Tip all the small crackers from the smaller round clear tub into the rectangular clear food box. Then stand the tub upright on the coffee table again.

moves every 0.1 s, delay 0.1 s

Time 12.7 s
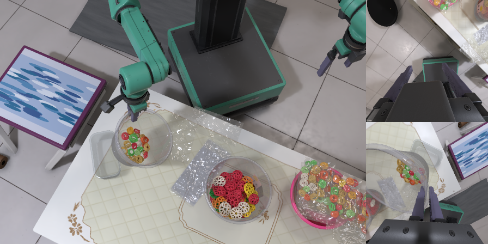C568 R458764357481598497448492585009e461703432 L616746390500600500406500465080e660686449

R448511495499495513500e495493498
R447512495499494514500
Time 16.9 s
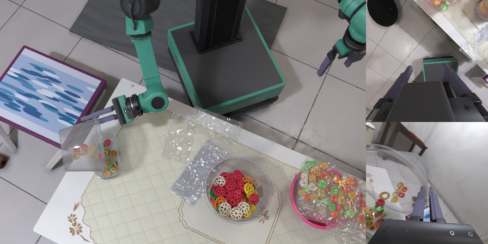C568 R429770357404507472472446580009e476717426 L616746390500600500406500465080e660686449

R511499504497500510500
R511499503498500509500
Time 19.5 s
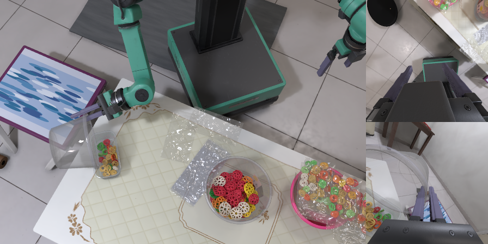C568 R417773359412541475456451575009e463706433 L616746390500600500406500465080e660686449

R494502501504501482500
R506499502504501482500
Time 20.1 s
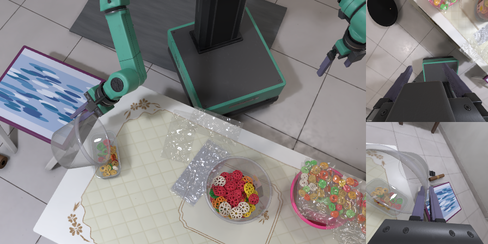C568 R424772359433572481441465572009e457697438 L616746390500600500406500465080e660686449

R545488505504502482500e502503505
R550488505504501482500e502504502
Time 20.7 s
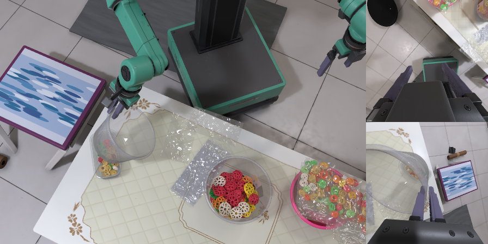C568 R460763361470595489431486571009e459700439 L616746390500600500406500465080e660686449

R557489504504501485500
R557490503503501486500
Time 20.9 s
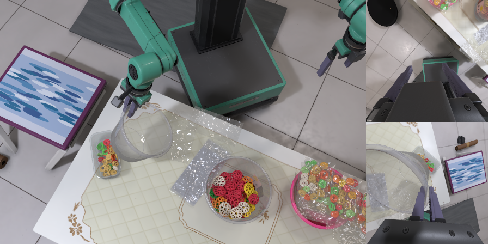C568 R470762362478597492431490571009e460702436 L616746390500600500406500465080e660686449

R557490503503501487500
R558491503503501488500
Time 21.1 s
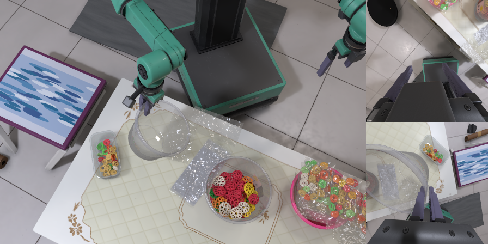C568 R485759362490599494430497571009e461703433 L616746390500600500406500465080e660686449

R558492502503501488500
R558494502502502488500
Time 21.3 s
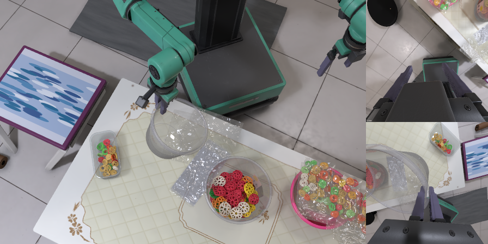C568 R494758362496600496430500572009e463705429 L616746390500600500406500465080e660686449

R558495502502502488500e516515483
R558496502502501489500e519516482
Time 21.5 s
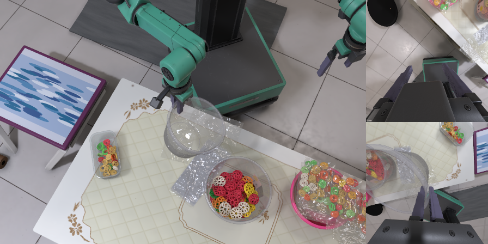C568 R507757362505600497431505572009e466708426 L616746390500600500406500465080e660686449

R558497501502501490500e522516481
R558499501502501490500
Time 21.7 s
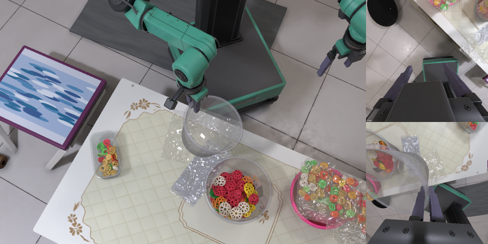C568 R519756362512599499432509572009e470711421 L616746390500600500406500465080e660686449

R557502500501501490500
R557505500501502491500
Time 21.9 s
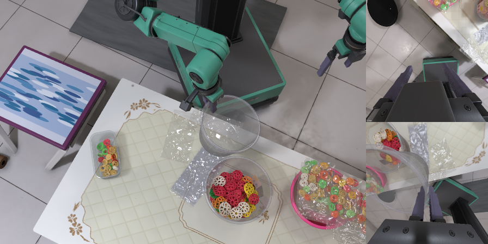C568 R535756362521598500433514573009e476714418 L616746390500600500406500465080e660686449

R557507500501502492500
R556511499501501493500e535514489
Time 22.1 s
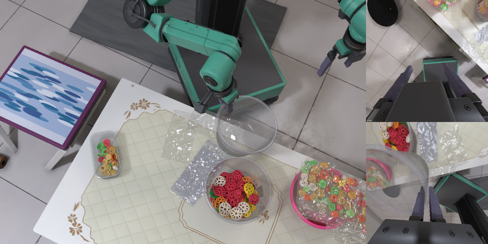C568 R544757362525597501435516574009e482717415 L616746390500600500406500465080e660686449

R553516498500501494500e536513492
R548523498500502496500
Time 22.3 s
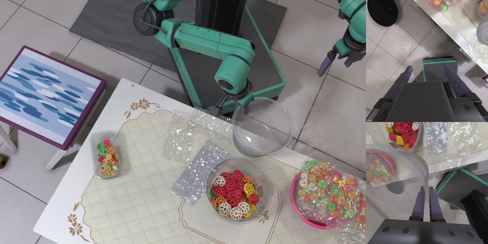C568 R558761362531595502436519574009e490720413 L616746390500600500406500465080e660686449

R540530497
R526540497499501498500
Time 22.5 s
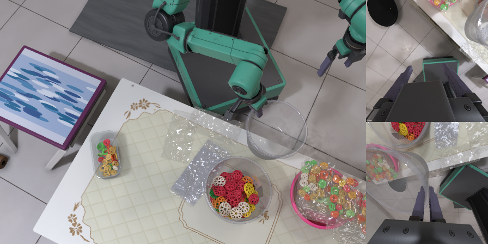C568 R567768361532595503437519575009e496722411 L616746390500600500406500465080e660686449

R512549498
R503553500
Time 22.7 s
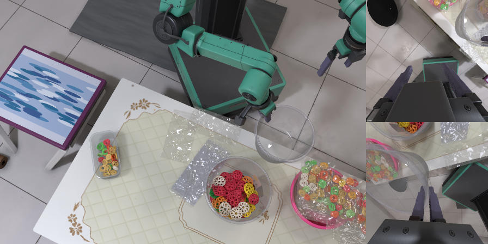C568 R570778360533594502437520575009e498723412 L616746390500600500406500465080e661686449

R500551499
R498543498
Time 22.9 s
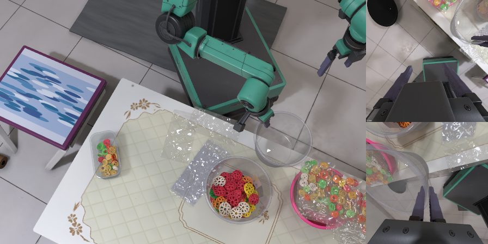C568 R571789360534594502437520575009e500723413 L616746390500600500406500465080e661686449

R497533496
R497523496
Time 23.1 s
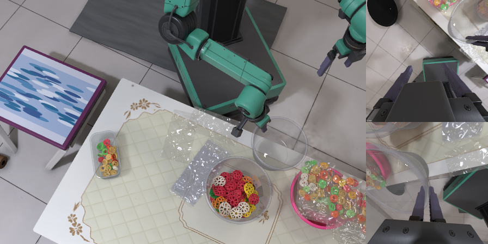C568 R570795360534594502438521575009e502724413 L616746390500600500406500465080e661686449

R497515496
R498509497
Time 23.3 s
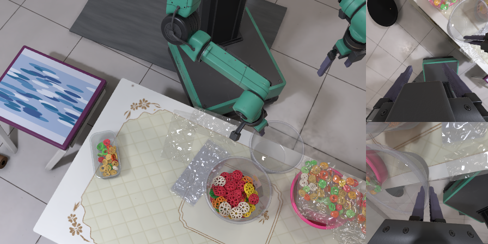C568 R570801359534594502438521575009e503724412 L616746390500600500406500465080e661686449

R499505498
hold
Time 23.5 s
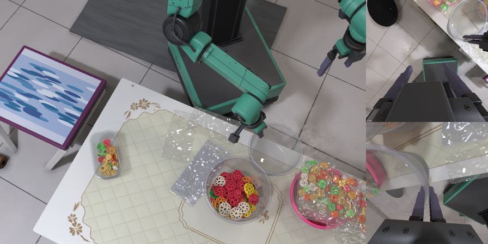C568 R570802358534594502438521575009e504724412 L616746390500600500406500465080e661686449

hold
R499501500500500501518
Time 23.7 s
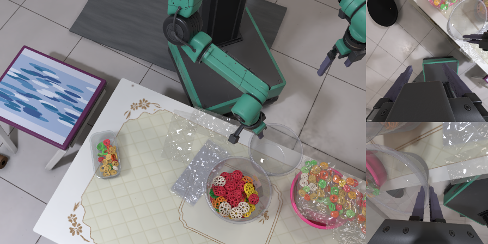C568 R569802358534594501438521575009e504723412 L616746390500600500406500465080e660686449

hold
hold
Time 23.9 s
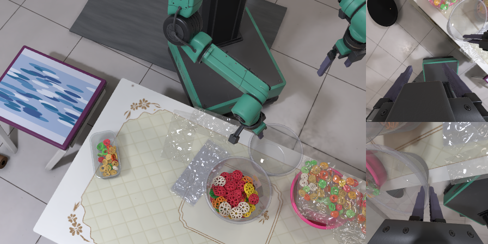C568 R569802358533594502437521575027e504723412 L616746390500600500406500465080e660686449

hold
R500499501500500500512
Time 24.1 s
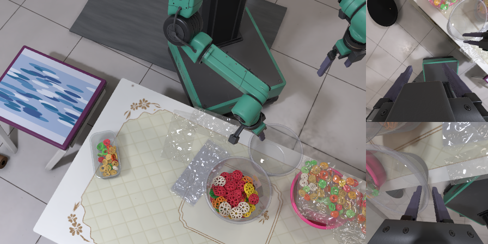C568 R569802358533594502437521575027e504724412 L616746390500600500406500465080e660686449

R499496501
R497492501500500500510
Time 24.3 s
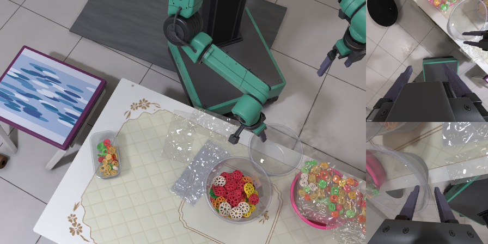C568 R569802358533594502437521575039e504723412 L616746390500600500406500465080e660686449

R495487500
R494482500500500500512
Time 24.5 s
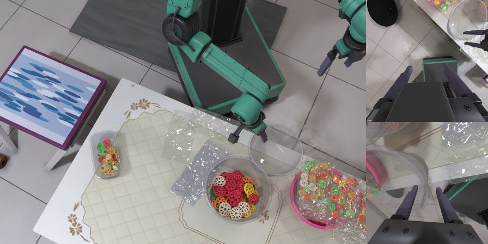C568 R568799358533594502437521575049e502723412 L616746390500600500406500465080e661686449

R492475500
R491469500e488499502
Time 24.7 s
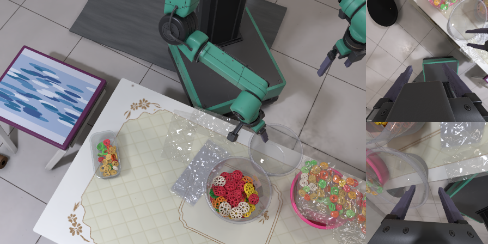C568 R566792358533594501438521575061e499723412 L616746390500600500406500465080e661686449

R491466500
R491464500
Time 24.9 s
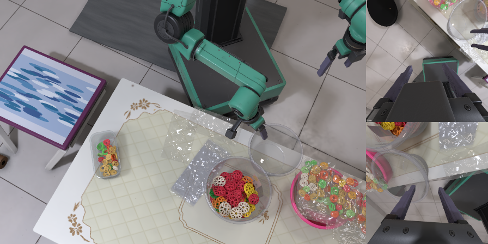C568 R564785358533594501438521575061e496723413 L616746390500600500406500465080e661686449

R492468500
R494474500
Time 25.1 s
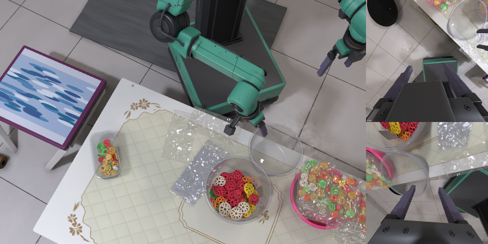C568 R563779358533594501438521575061e494722413 L616746390500600500406500465080e661686449

R497485500
hold
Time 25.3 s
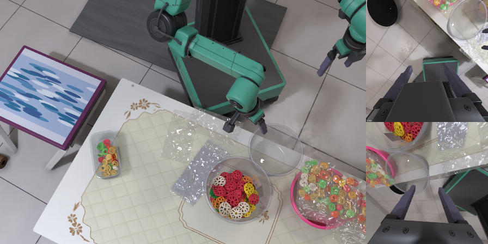C568 R562776358533594501438521575061e493721412 L616746390500600500406500465080e661686449

hold
hold
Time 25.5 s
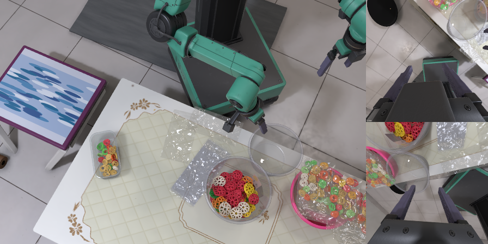C568 R562776358533594502437521575061e493721412 L616746390500600500406500465080e661686449

hold
hold
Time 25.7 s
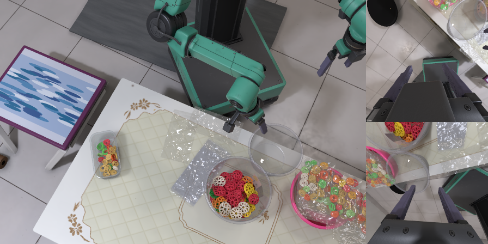C568 R562776358533594502437521575061e493721412 L616746390500600500406500465080e661686449

hold
hold
